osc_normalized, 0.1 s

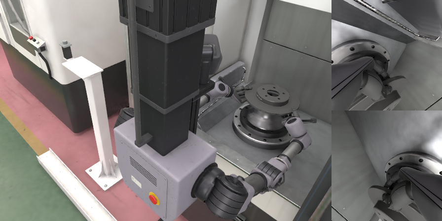R 841 -105 1103, 81 54 23, 30 -4 -95, 8, tips 17 45 120, 22 69 127, 5 66 126, -12 62 122, -30 58 110. L 842 149 1097, 81 -53 25, -30 0 95, 7, tips 15 -38 123, 22 -61 127, 5 -59 127, -11 -55 124, -29 -49 109. Base. Camera -430 -422 1977, 56 55 -62, 71 -70 2

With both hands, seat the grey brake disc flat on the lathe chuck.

[-0.003, 0.000, -0.012, 0.000, 0.000, 0.000, 1.00, 0.000, 0.000, 0.000, 0.000, 0.000, 0.000, 0.000, 0.000, 0.000, 0.000, 0.000, 0.000, 0.000, 0.000, 0.000, -0.001, 0.000, -0.009, 0.000, 0.000, 0.000, 1.00, 0.000, 0.000, 0.000, 0.000, 0.000, 0.000, 0.000, 0.000, 0.000, 0.000, 0.000, 0.000, 0.000, 0.000, 0.000, 0.000, 0.000, 0.000]
